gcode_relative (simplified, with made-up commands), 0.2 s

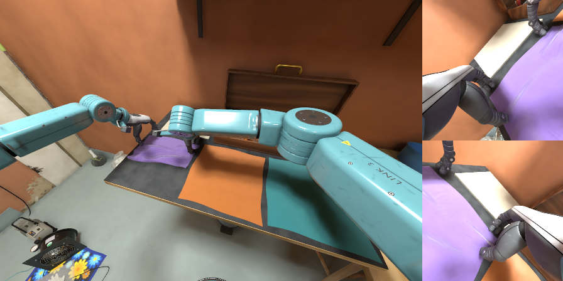R 594 50 15, -1 1 -100, 98 -20 -1, 44, tips 15 19 124, 21 75 125, 4 81 125. L 657 246 20, 1 0 -100, -89 46 -1, 66, tips 15 -7 124, 21 -88 125, 4 -88 125. Base. Head -3 43. Camera 184 -4 426, 73 -4 -68, -5 -100 0

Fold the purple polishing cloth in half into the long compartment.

T1 G91 G1 X0.0 Y0.0 Z0.0 A0.0 B0.0 C0.0 S43.8
T2 G91 G1 X-0.2 Y-0.1 Z-0.8 A-0.2 B0.0 C0.2 S66.1
